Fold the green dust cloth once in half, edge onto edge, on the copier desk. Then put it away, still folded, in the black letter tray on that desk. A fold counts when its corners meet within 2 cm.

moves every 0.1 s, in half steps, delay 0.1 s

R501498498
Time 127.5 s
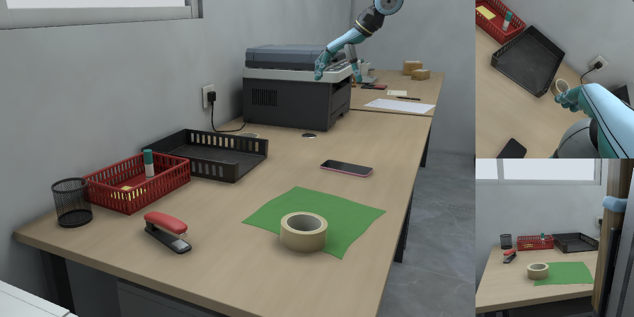C520 R569547546500600500411500546096t515488623i521606624m504606625r487607622l472604602e661435502

R498500492m500499500r500499500
R494506483500498500500r500499500
R484516463500494500500t500501500m500499500r500498500l500498501
R473526440500490500500t500509502i500496501m500498500r500496500l500496502
R464534423500486500500t500501500i500499500r500499500l500499500
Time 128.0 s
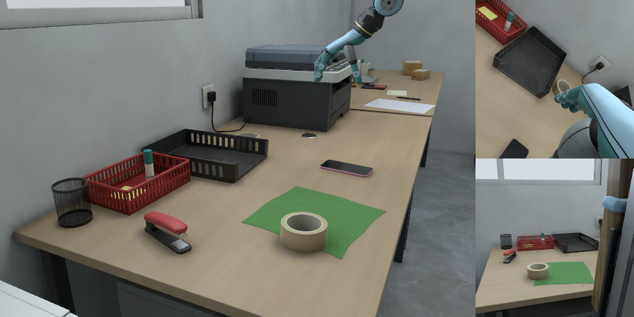C520 R567550541500600500410500544096t515490624i521605625m504605625r488604622l472602603e657434501

R458538413502484501500t500502501i500496501m500496500r500497500l500499501
R457540410502484501500t500502500i500497500m500498500r500499500l500502499
R458542406500484500500i500495501m500496500r500496500l500499501
R458542406500484500500t500505501m500499500r500494500l500497502
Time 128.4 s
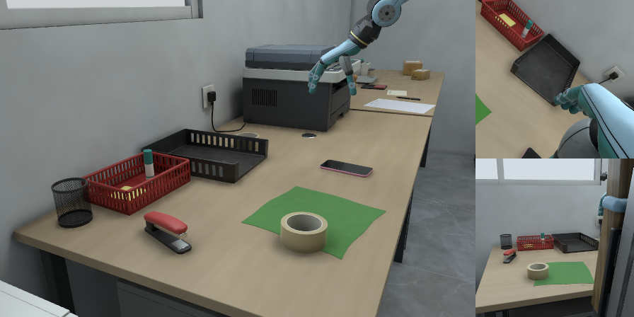C520 R561556529500600500407500537093t515494624i521600625m504602625r488602622l472602603e645434494

R455544402500484500500t500515502i500492501m500495500l500495503e424508460
R450548395502482501500t500503500i500497500m500497500r500499500l500501500
R449550389502482501500t500501499i500497499m500495500r500498500l501500500
R448554386500480500500t500497498i500499499m500495500r500497500l501498501
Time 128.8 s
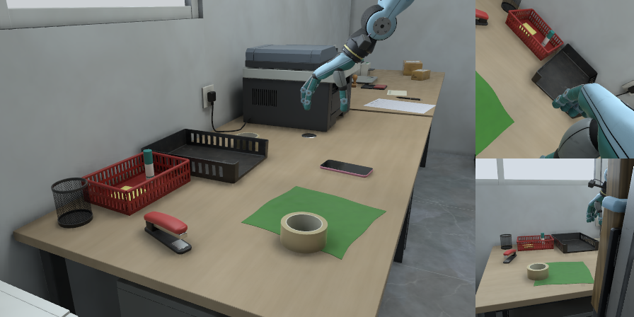C520 R552564511500600500404500527080t515501625i521594626m504597625r488597622l472600605e632435487

R447554385500480500500t500501499i500496500m500495500r500495500l500495503
R447554385499480502500t500503500m500495500r500495500l500497502
R447554385501480503500t500505500i500495500m500495500r500495500l500497501
R448554384502480501500t500507500i500498500m500499500r500495500l500497501
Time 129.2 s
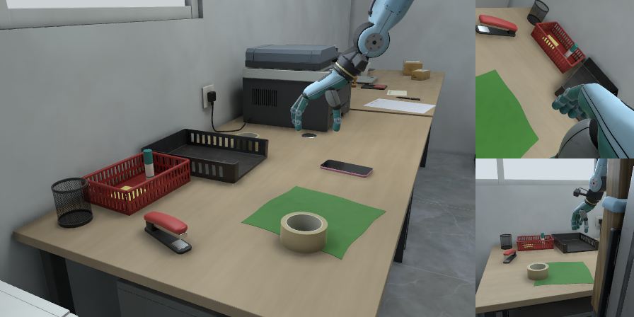C520 R544572495500600500402500517074t515502624i521591626m504592625r488592622l472596607e619440481

R448554384500480500500t500517500i500492500m500496500r500495500l500495502
R448554384500482500500t500501500i500499500m500498500r500499500
R447554385499482502500t500501500i500496500m500495500r500497500l500497500
R447554385501480503500t500498500i500497500m500495500r500496500l500496500
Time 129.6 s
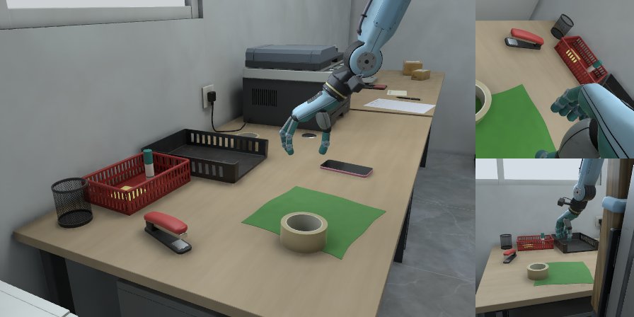C520 R535582474500600500400500506061t515510624i521586626m504588625r488587622l473589609e606446472

R447554385501480503500t500503500i500495500m500495500r500495500l500496500
R447552385500480500500t500504500i500495500m500495500r500495500l500496500
R451552390500482500500t500504500i500495500m500495500r500495500l500495500
R454548397500482500500t500502500i500499500m500499500r500496500l500495500
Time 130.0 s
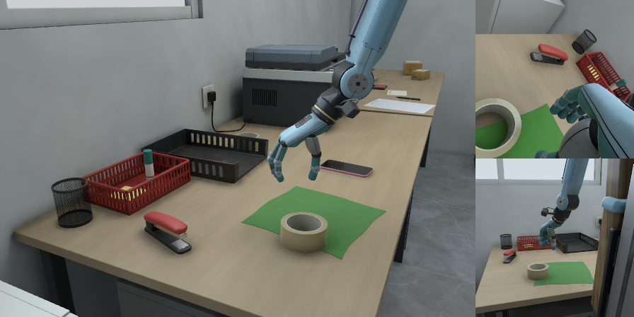C520 R526591456499600500400499494052t515514624i521580626m504581625r488581622l473583609e595454463

R463540413499486502500t501513498i500493499m500497499r500497500
R472528437499488502500t500501500i500498500m500498500l500499500
R484516460t500504500i500496500
R492506479t499495501i500502501m500498501
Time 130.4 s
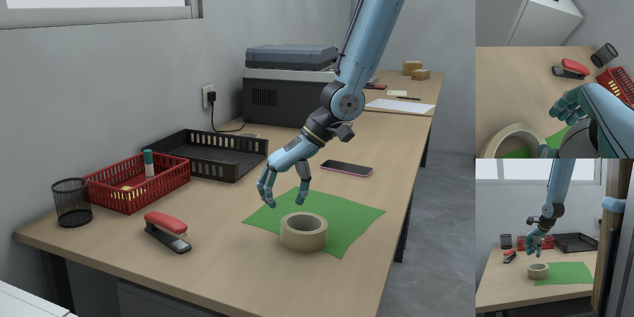C520 R521596445499600500401499488042t516520624i521576625m504579625r488578622l473580609e589460457

Ri500501500m500499500
Ri500502500
Rt500499500
hold
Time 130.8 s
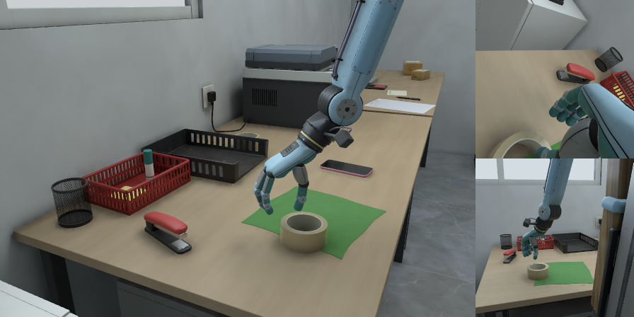C520 R520597443499600500401499487046t515516625i521577626m504577625r488578622l473580609e588460457

hold
hold
hold
R502496501
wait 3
R503510502t500501500i500499500r500499500l500499500
R505522503t500502500i500498500m500498500r500498500
R504542505t500504500m500499500l500498500
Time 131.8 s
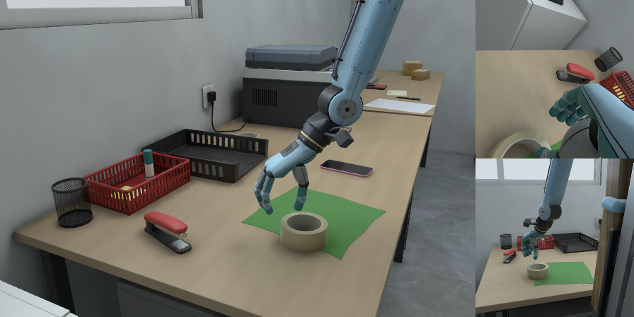C520 R520598444499600500401499487045t515517625i521577626m504577625r488577622l473579609e588461457

R503556506t501511498i500495499m500497499r500496500l500496500
R502562504t500502500i500497500m500498500r500497500l500497500
R503560502t500502500i500498500m500499500r500496500l500496500
R503550499t500509498i500494499m500497500
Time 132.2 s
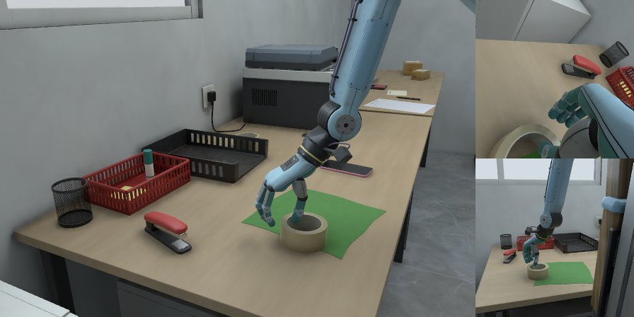C520 R520608444499600500401499487037t515522624i521573625m504575625r488573622l473575609e582468457

R502540501t499500500i500498500m500498500
R502526501t500503500i500498500m500499500
Rt500495502i500502501m500498501
hold
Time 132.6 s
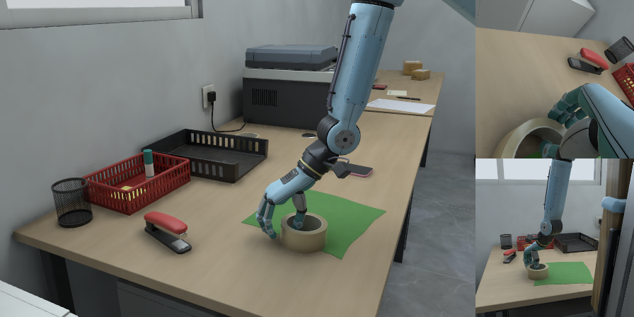C520 R520613445499600500401499487031t515525624i521570625m504573625r488572622l472574609e579472457

Rt500499500i500499500m500499500r500498500l500498500
Rt500505500i500495500m500497500r500495500l500495500
Rt500506500i500494500m500494500
Rt500505500i500495500m500495500r500495500l500495500
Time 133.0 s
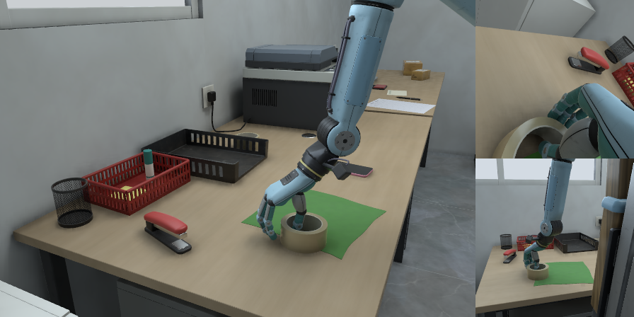C520 R520613445499600500401499487024t515528625i521566626m504568626r488567622l472569609e578472457

Rt500505500i500494500m500494500r500495500l500495500
Rt500505500i500494500m500494500r500495500l500495500
Ri500494500r500495500l500495500
Rt500505500i500494500m500494500r500495500l500495500
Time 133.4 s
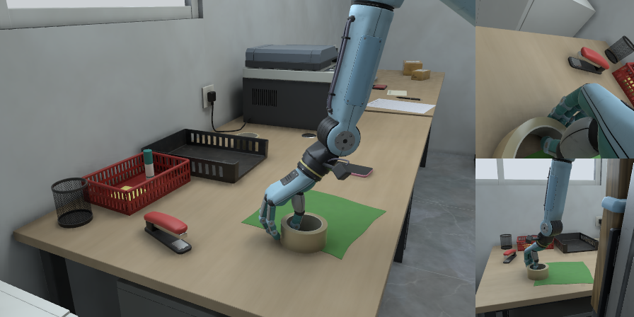C520 R520613445499600500401499487014t515532625i521560626m504562626r488562622l472564609e578472457

Rt500500499i500494500m500494500r500495500l500495500
Ri500499500m500494500r500495500l500495500
Rm500494499r500495500l500495500
Rm500494499r500495500l500494500
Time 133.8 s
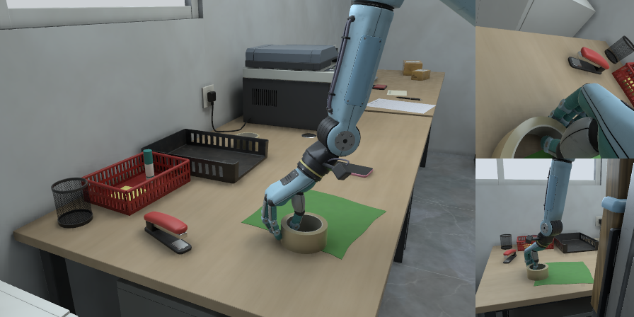C520 R520613445499600500401499487011t515531624i521558626m504555626r488555622l472557609e578472457

Rt501512497i500492497m500497498r500494500l500494500
Rt502524492i499485495m500496497
Rt504532487i499482493m500493496
R501492498t503530487m500492496l501499500
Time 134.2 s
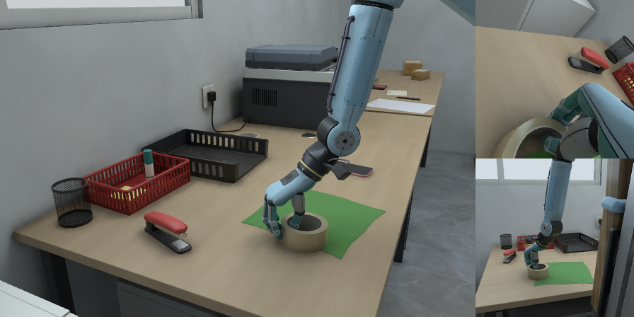C520 R520613445499600500401499487007t515534624i521556626m504555625r488550622l472552609e578472457

R501484498i499481492m501490495r500499500l501499500
R500476496
R498470492
R496468491t504530487i494485493r501495497
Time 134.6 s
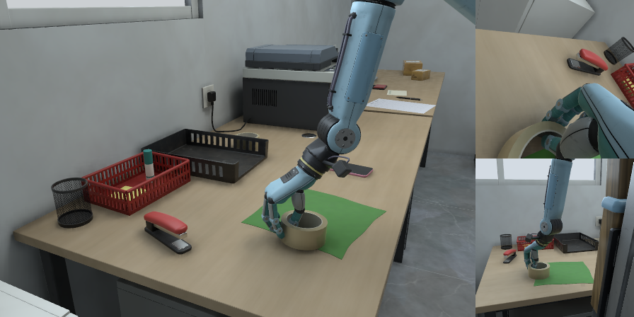C520 R520610444499600500401499487006t515533624i526552625m505556626r488550622l473551609e580470457

R496470491
hold
R500488496t504531486i498483493m500491496r500499500
Rr499502501
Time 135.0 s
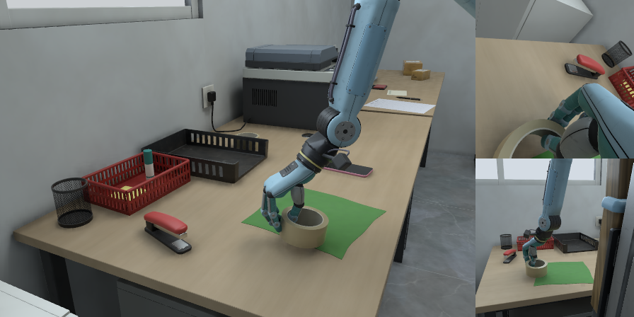C520 R519608443499600500401499487006t516534624i518555626m505554625r488547620l473551609e582468456

R501494498
Ri502481492m500493497r500499499
hold
R501496498
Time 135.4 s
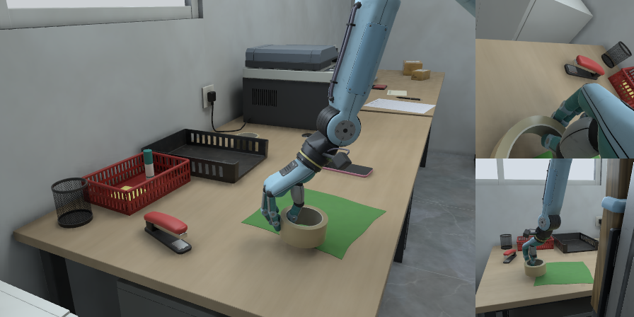C520 R519607443499600500401499487006t516534624i522556626m505555626r488547620l473551609e582468456

R496492491
R491488481
R482482464
R474478445
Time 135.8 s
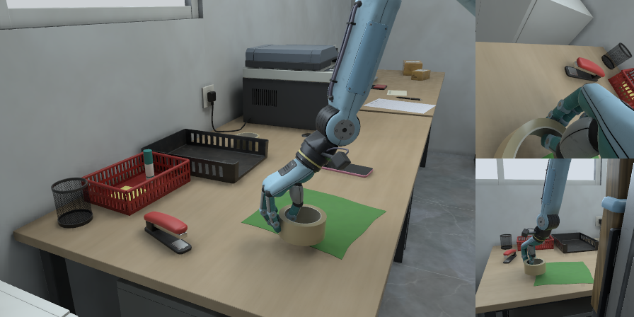C520 R518606440499600500401499487006t516534624i523555626m505555626r488548620l473551609e582467454

R466484431
R462492422
R461502419
R464508423
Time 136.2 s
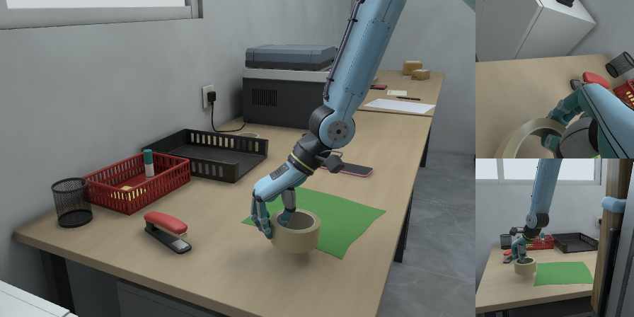C520 R512605429499600500401499487006t516534624i523555626m505555626r488548620l473551609e583469444

R471518439
R480526458
R488530477t503529487i496481491m500491495
R497532489
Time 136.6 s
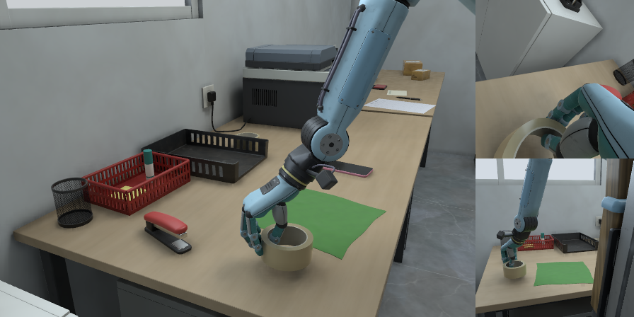C520 R508609421499600500401499487006t516534624i525555626m505555626r488548620l473551609e581474437

R500526496
R501522498t501524491i492487494m500493497
Rt500509498i495497499m500498499r500499499
R503506499t500501500i500501500m501500500
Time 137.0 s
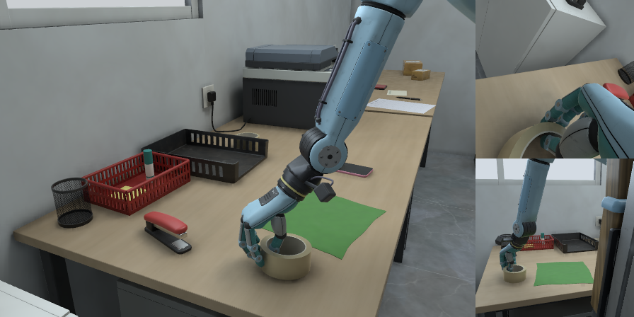C520 R507613420499600500401499487007t516532624i524554625m504555626r488548620l473551609e579478436

Rt501500500i503501500m500501500r500501500l500501500
Rt500500499m500501500l500502500
Rt500500499i501501500m500501500r500502500
Rt499499500i500504500m500504500r500505500l500505500
Rt499495500i499510500m500507500r500511501l500509500
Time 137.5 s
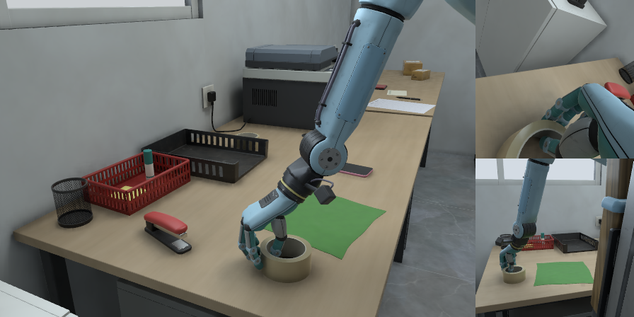C520 R508613420499600500401499487011t517530624i528556626m505557626r488550620l473553609e578478436

Rt499493500i496512499m500510499r500516501l500512500
Rt499491500i496512500m500510500l500515500
Rt499493500i497509500m499509500r500513500l499513500
Rt499497500i497505500l500510500
